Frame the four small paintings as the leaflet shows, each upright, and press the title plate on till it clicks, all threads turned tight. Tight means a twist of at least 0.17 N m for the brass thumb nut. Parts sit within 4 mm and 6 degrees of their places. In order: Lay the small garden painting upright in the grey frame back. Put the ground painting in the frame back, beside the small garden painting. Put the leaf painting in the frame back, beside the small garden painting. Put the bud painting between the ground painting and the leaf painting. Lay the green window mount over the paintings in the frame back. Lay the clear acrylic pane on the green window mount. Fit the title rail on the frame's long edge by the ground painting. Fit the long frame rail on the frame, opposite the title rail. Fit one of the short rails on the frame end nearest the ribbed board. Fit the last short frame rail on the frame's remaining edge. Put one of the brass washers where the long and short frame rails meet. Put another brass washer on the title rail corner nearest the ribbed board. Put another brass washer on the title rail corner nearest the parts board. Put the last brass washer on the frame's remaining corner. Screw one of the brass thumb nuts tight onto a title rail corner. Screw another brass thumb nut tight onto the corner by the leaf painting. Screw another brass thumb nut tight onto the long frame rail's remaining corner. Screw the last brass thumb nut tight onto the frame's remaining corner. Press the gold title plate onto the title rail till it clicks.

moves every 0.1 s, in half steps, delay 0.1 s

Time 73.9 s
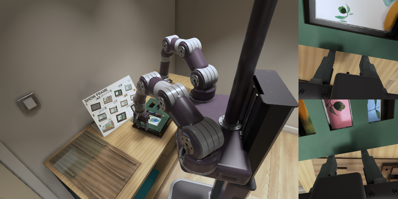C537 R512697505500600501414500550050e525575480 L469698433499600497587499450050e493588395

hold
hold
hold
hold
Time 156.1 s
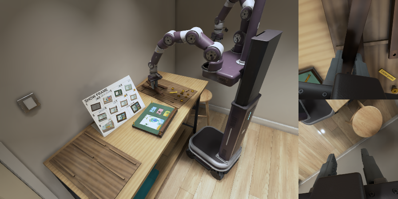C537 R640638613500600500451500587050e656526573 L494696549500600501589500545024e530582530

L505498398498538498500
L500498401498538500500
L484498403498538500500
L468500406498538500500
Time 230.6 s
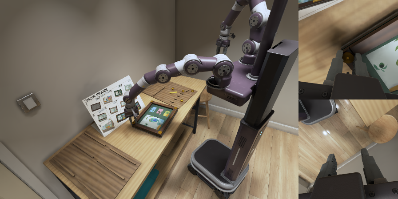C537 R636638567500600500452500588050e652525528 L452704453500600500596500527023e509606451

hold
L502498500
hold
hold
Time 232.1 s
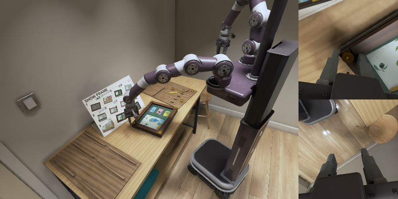C537 R636638567500600500452500588050e652525528 L452704453500600500596500527037e509606451

L539446530500490500500
L562462546500486500500
L577482558500482498500
L583494563500480498500
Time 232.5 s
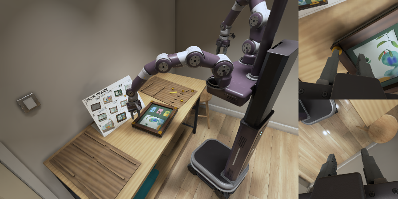C537 R636638567500600500452500588050e652525528 L460694459499600500594501533037e511589454

L583498563502480498500
L583500563502480498500
L583498563502478500500
L585498563502478500500
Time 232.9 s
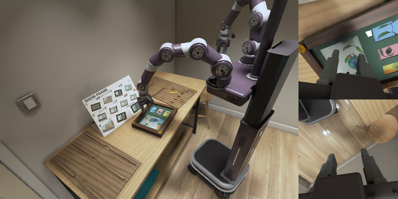C537 R636638567500600500452500588050e652525528 L477694473500600500588500547037e517579464

L585498563500480498500
L584500565500480498500
L584500565502480498500
L583498563502480498500
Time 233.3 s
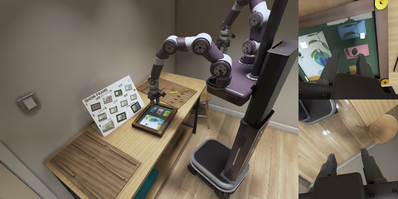C537 R637638568500600500452500588050e652525528 L495694487499600499579501561037e525574475

L583498563502480500500
L583500563502480500500
L583500563502480498500
L583498563502480498500
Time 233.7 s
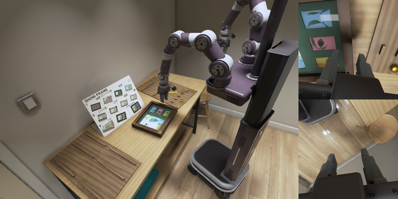C537 R637638568500600500452500588050e652525528 L513694501499600500569501572037e535571486

L584498565502480498500
L584500565502480498500
L583500563502480500500
L583498563502480500500
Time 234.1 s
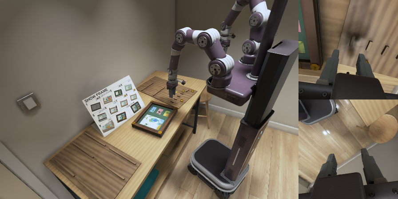C537 R637638568500600500452500588050e652525528 L531694515500600499557501582037e547570497

L584498565502478498500
L584498565502478498500
L583498563502480498500
L583500563502480498500
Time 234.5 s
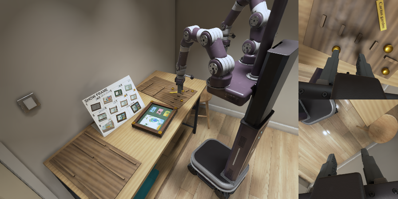C537 R637638568500600500452500588050e652525528 L549694529499600499543501590037e561571506

L583500563504480497500
L581500562504480497500
L577504558502482498500
L558520545502486500500
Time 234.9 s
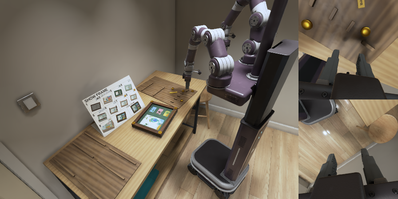C537 R637638568500600500452500588050e652525528 L567694543499600500528501596037e574573513

L537536528502492500500
L518538513502496498500
L507530503
L502518500
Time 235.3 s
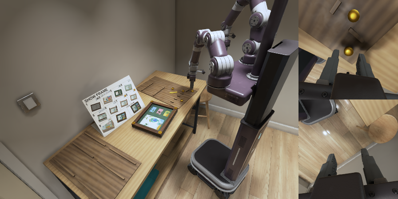C537 R637638568500600500452500588050e652525528 L576699550499600499522501598037e580581517

hold
hold
hold
hold
hold
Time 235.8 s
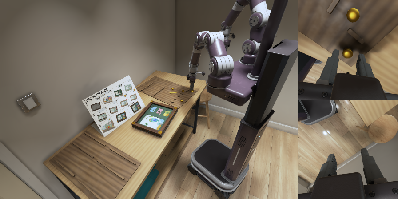C537 R637638568500600500452500588050e652525528 L576703550500600500521500598037e580583517

hold
L497500496
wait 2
L508510497
L513524496
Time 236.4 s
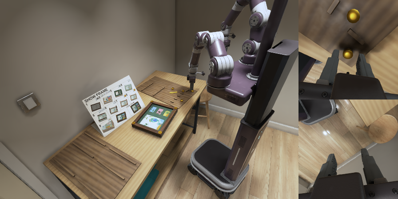C537 R637638568500600500452500588050e652525528 L576703550500600500521500598037e580584517

L512530496
L506530497
L502526498
L500520498
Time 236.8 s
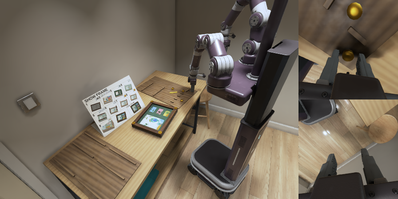C537 R637638568500600500452500588050e652525528 L578709550500600500521500598037e581589519

hold
L500500498
hold
hold
L500498498500500500479
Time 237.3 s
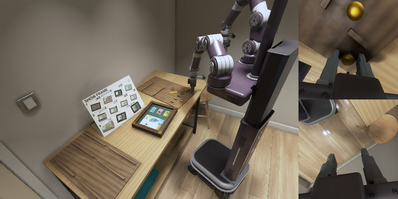C537 R637638568500600500452500588050e652525528 L578712550500600500521500598037e581592519

hold
hold
hold
L499488496
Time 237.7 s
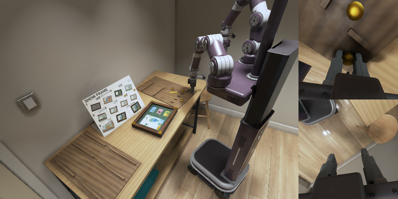C537 R637638568500600500452500588050e652525528 L578712550500600500521500598024e581592519

L499468496
L497444494500496500500
L494424489500492500500
L483428468500478500500
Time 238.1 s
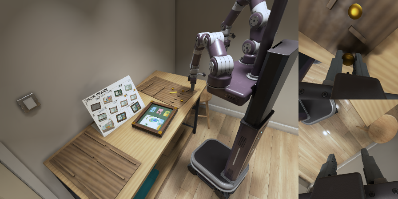C537 R637638568500600500452500588050e652525528 L578703549500600501519499598024e581585518

L463456437498456500500
L450480419498440498500
L447494411498434498500
L445498410498434500500
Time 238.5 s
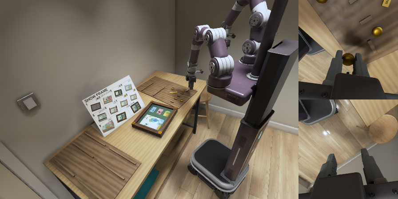C537 R637638568500600500452500588050e652526528 L569695536501600501484499599024e576573512

L445500410498434502500
L447500409498432500500
L447500409500432500500
Re500498500 L445498410500434500500e450494445
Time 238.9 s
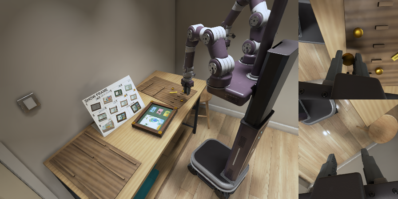C537 R637638568500600500452500588050e652525528 L558695517501600500437500578024e565569505

Re500498500 L444500408498434500500e456498430
Re500498500 L446500408498432500500e459502426
Re500498500 L446500408498432500500e463502423
Re500498500 L444500408498434502500e468504418
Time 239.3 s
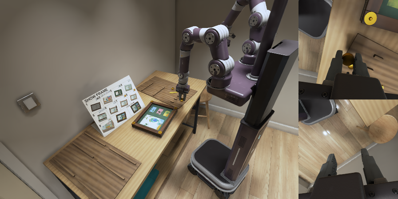C537 R637638568500600500452500588050e652525528 L546695497501600500407500537024e555568490

L446500408498434502500e464502427
L447498409500432500500e462500429
L443498412500432500500e467502424
L443498412500434500500e471502424
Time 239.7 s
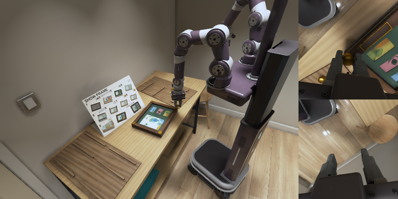C537 R637638568500600500452500588050e652525528 L534695478500600500401500487024e545568474

Re502500498 L447498409498434500500e472504426
L446498408498432500500
L446498408498432500500
L445498410498434500500
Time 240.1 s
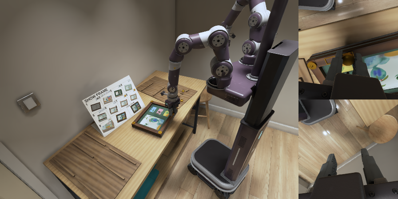C537 R637638567500600500452500588050e652525528 L522695459501600501420501440024e538569458

L447498409498434500500
L447498411498434500500
L449498413498436500500
L455498422496444503500
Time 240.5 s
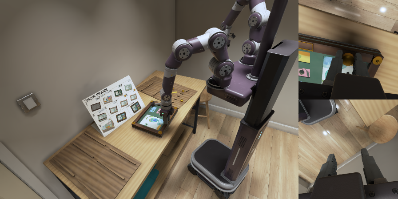C537 R637638567500600500452500588050e652525528 L510695440501600501459502409024e533571443

L463500435496452503500
L472506454498464500500
L485512472498478500500
L491510485498490500500
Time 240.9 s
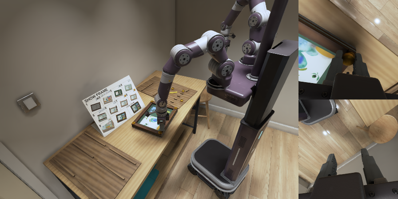C537 R637638567500600500452500588050e652525528 L502696427500600500490500401024e531574434

hold
hold
hold
hold
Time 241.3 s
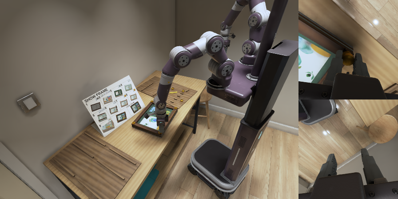C537 R637638567500600500452500587050e652525528 L502697426501600500492500400024e530576433

hold
hold
hold
L504498501
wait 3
L500500500
L496502501
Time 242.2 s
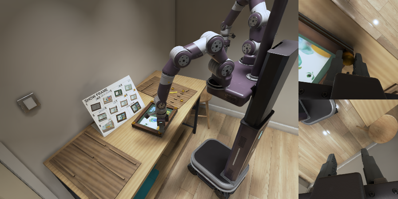C537 R637638567500600500452500588050e652525528 L502698427501600500492500400024e530576433

L492504501
L492504501
L492504501500498502500
L494504501
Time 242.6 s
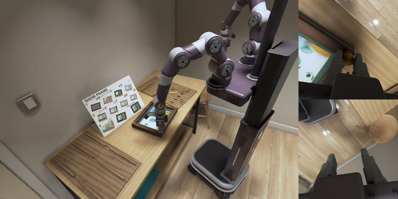C537 R637638567500600500452500588050e652525528 L501699427501600500492500400024e529578434

L496506501
L498508500
L500508500
L502508500
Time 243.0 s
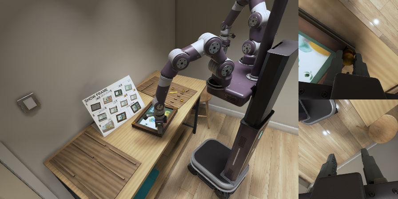C537 R637638567500600500452500588050e652525528 L499701427500600500493500400024e528580434

L502508502
L502498500
hold
hold
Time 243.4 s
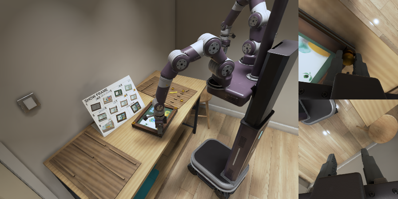C537 R637638567500600500452500588050e652525528 L499702427500600500493500400024e527581434

hold
hold
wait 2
L502500502500504500500
L502500502500526500500
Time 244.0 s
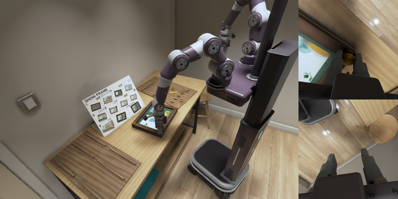C537 R637638567500600500452500588050e652525528 L499702427500600500493500400024e527580434

L502500500500550500500
L502500500500578500500
L502500500500602500500
L502500500500612500500
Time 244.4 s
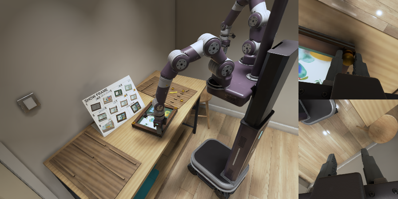C537 R637638567500600500452500588050e652525528 L499702427500600500457500410024e527580433

L502500502498614500500
L502500502498614500500
L502500502500614500500
L502500502500614500500
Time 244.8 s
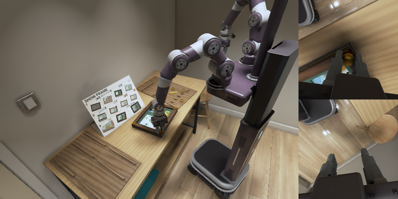C537 R636638567500600500452500588050e652525528 L499702427500600500403500475024e527580434

L502500502500612498500
L502500502498612498500
L502500502498614500500
L502500502500614500500
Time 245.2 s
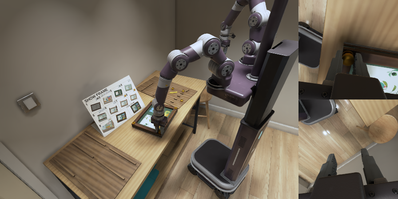C537 R637638567500600500452500588050e652525528 L499702427500600500418500558024e527580433

L502500502500614498500
Re498500500 L502500502500614498500e505504503
L502500502500612500500
L502500502498612500500
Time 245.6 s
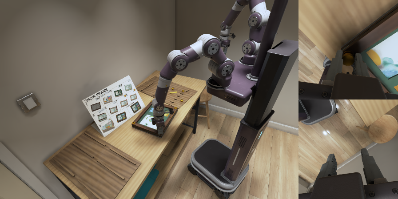C537 R636638567500600500452500588050e652525528 L499702427500600500492500600024e527581433

L502500502498614500500
L502500502500614500500
L502500502500614500500
L502500502498614500500
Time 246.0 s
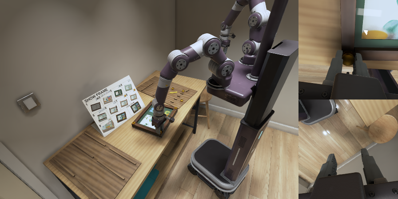C537 R637638567500600500452500588050e652525528 L499702427500600500571500570024e527581434

L502500500498612500500
L502500500500612500500
L502500500500614500500
L502500500498614500500
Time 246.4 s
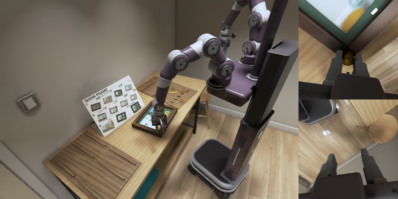C537 R637638567500600500452500588050e652525528 L499702427500600500600500490024e527581433

L502500500498610500500
L502500500500594500500
L502500500500572500500
L502498500500540500500
